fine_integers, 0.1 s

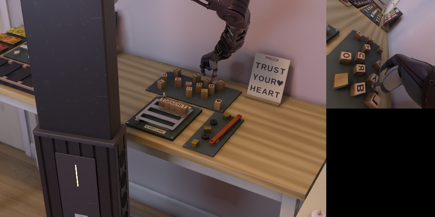R 407 -298 877, 0 0 -100, 56 83 0, 20, tips 13 16 104, 13 62 105, 6 36 62, -8 33 55, -18 33 50. Base. Camera -1359 -616 1858, 81 23 -53, 27 -96 -1
40732,-29807,87683,-9229,-30028,-70,2041,1290,1622,10440,1259,6230,10524,552,3615,6172,-838,3347,5514,-1799,3276,4994,0,0,0

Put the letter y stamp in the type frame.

40733,-29714,87024,-9224,-30026,-68,2031,1295,1605,10440,1261,6194,10520,552,3618,6185,-840,3349,5521,-1741,3296,4996,-7,2,1
